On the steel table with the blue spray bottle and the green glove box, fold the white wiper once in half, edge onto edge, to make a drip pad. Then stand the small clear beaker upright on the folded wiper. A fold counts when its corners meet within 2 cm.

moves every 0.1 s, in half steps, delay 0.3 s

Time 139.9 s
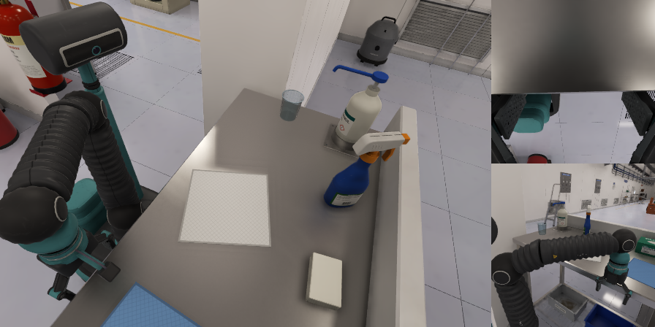C549 R435643293500600500462500407096e406612381

hold
R500494500
R500480500e500482500
R500464500e500464500
R500456500e500454500
R500456500e500456500
R500464500e499458503
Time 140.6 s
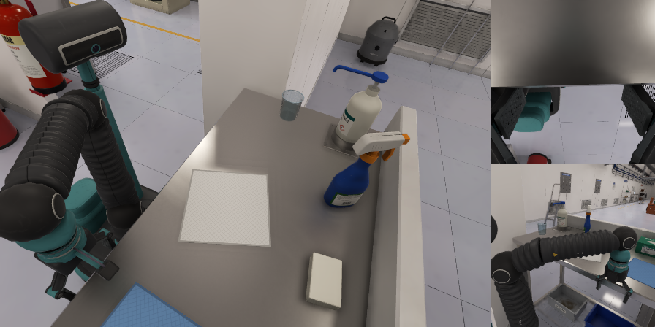C549 R435640293500600500462500407096e406610381

R500480500e499474503
hold
hold
hold
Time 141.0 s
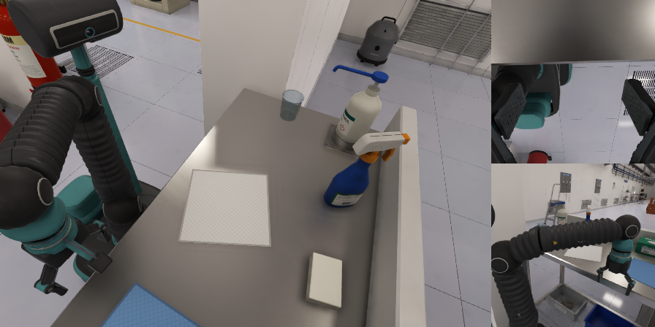C549 R435631292500600500462500407096e406601381

hold
R503490501500498500497
R508480503500496500487
R521464505500494500500
R535450507500490500473
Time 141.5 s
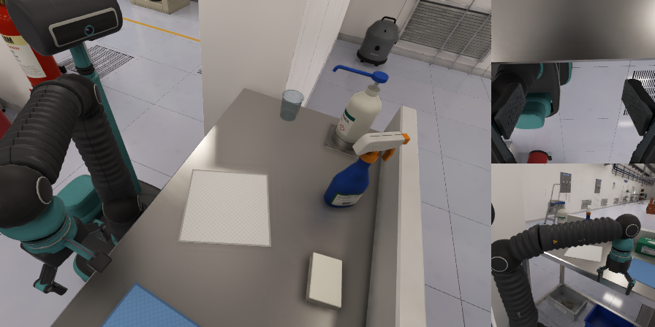C549 R435631293500600500462500407096e406600381

R558446512500486500500
R579452517500484500469
R593468522502484499500
R598482523502484499489
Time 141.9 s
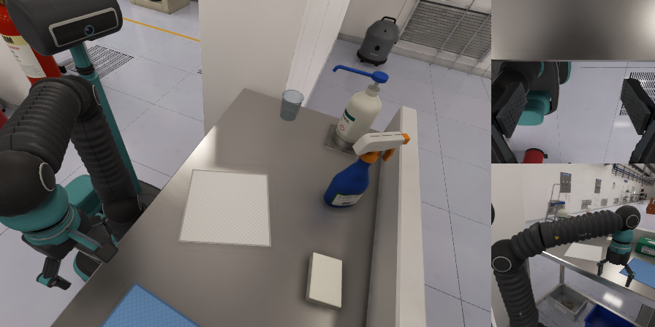C549 R439624294500600499466499406089e406600378

R602492523502486499500
R602498523502486499485
R602504523502486499500
R602506523501486497487
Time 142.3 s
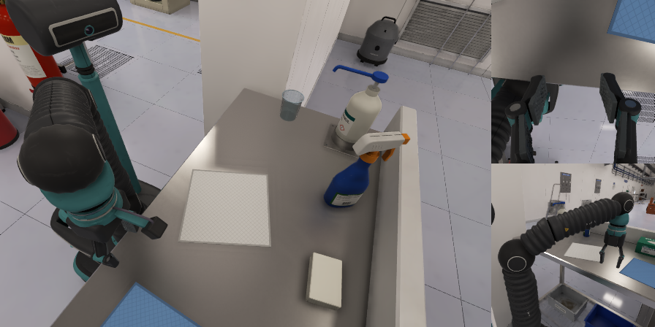C549 R457616298499600500478499403051e408599370

R597514522501486497500
R589522519502488499497
R574530516500488500500
R556536512499488498500
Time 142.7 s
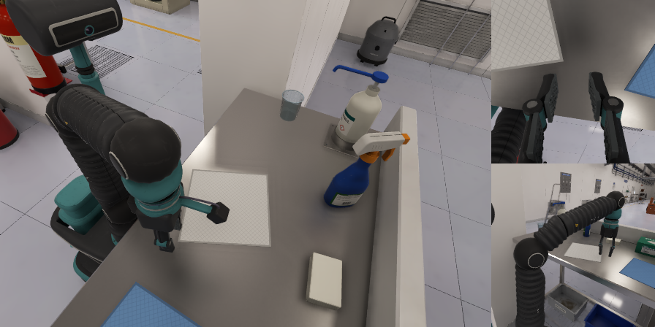C549 R479616303499600500488500401027e415599362

R534530509501492497500
R521522505502496499500
hold
R502504499
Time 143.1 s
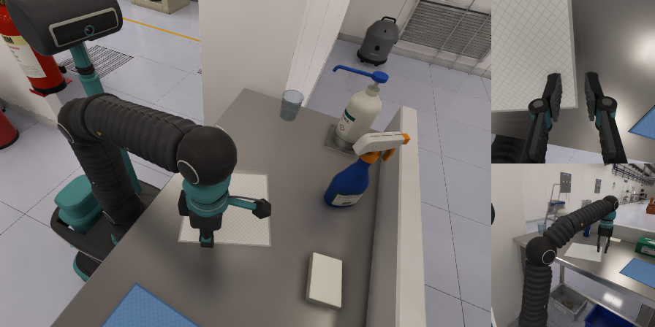C549 R495622306499600500497500400024e422600358

hold
hold
hold
R500504500
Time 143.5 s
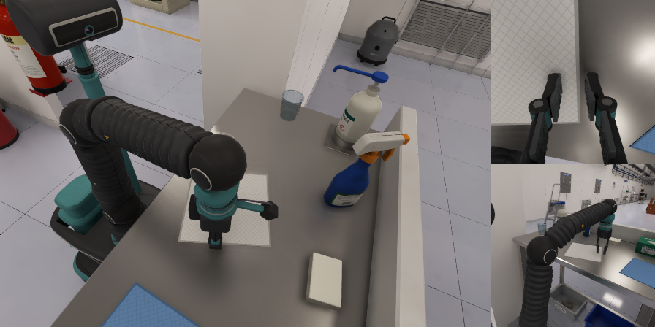C549 R498625307499600500499500400024e423600357

R499508498
R501508497
R501508497
R502508499
R500508500
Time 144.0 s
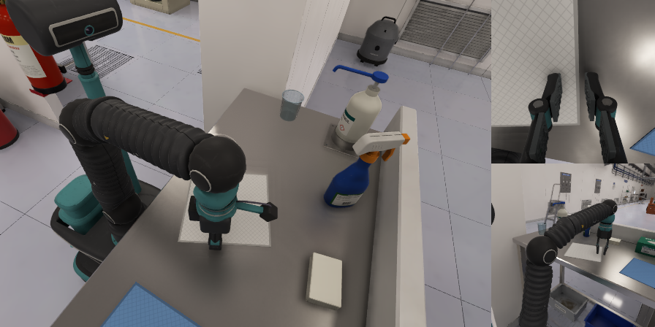C549 R497626306500600500499500400024e423600358

R500508500
R500508500
R500500500
hold
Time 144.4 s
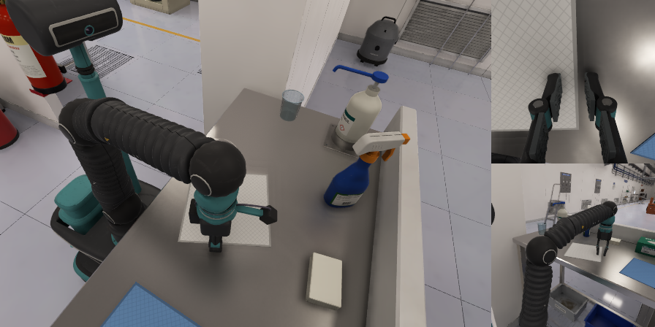C549 R498628306500600500499500400024e422600358

hold
hold
hold
hold
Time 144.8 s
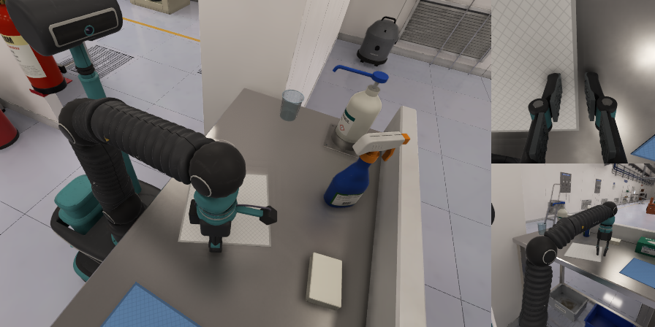C549 R498628306500600500499500400024e422600358

R500504500
R500508500500498500496
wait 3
R499508498498500501496
R500508500
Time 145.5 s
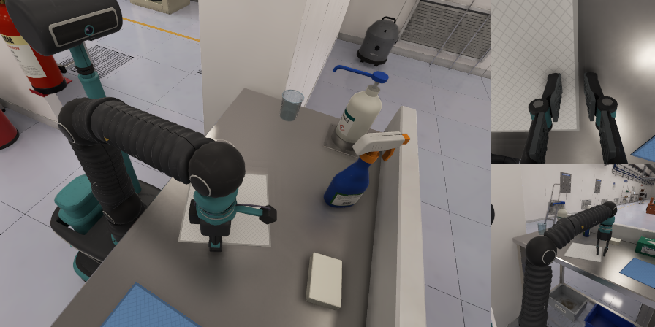C549 R498628306500600501500501400024e422600358

R501508502498502501494
R499508503
R499508503500500500497
R500508504
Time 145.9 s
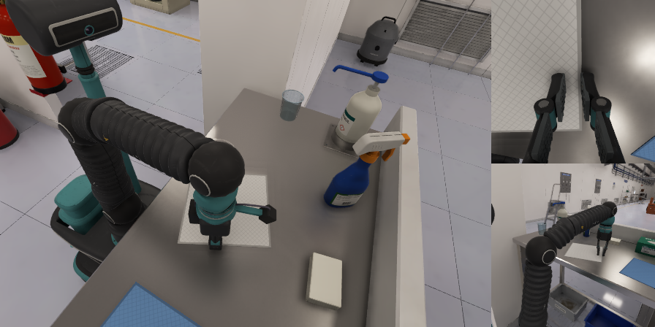C549 R498628306500600501500501400016e422600358

R502506504
R502506504498500501500
R500506504498500501495
R500506504
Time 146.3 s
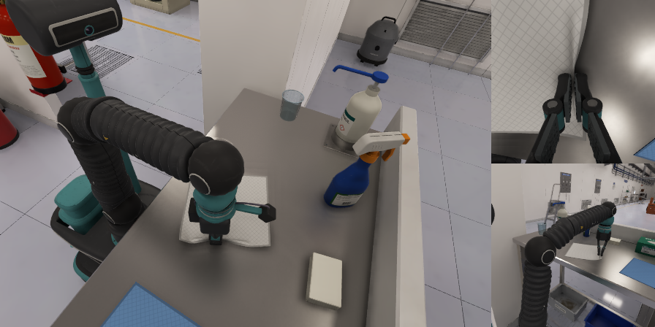C549 R498628307500600501499501400003e421599359

R500506504
R502506504
R502506504
hold
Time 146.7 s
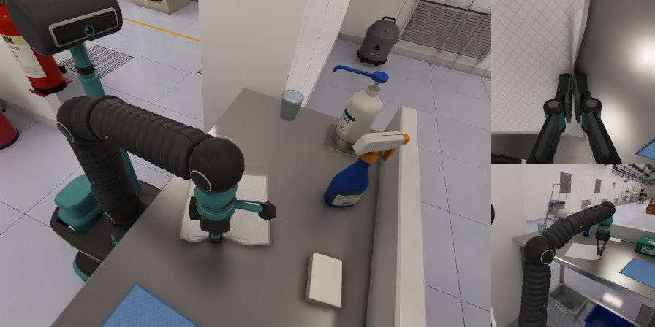C549 R497628308500600500499500400002e421599359

R501506502
hold
hold
R503504501496500500500
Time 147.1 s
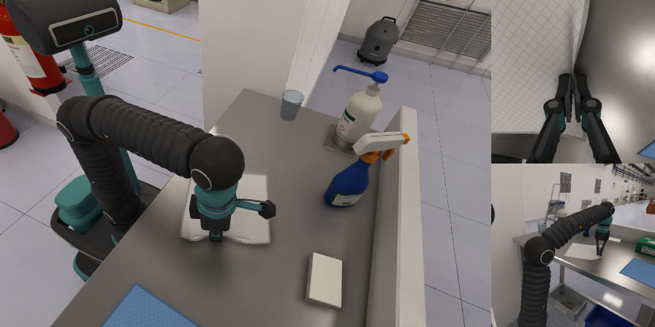C549 R497628309500600500499500400002e421599359

R503502501491500500500
R502500504484500499500
R500498504478500500500
R499496507469500501500
R499494507464500501500
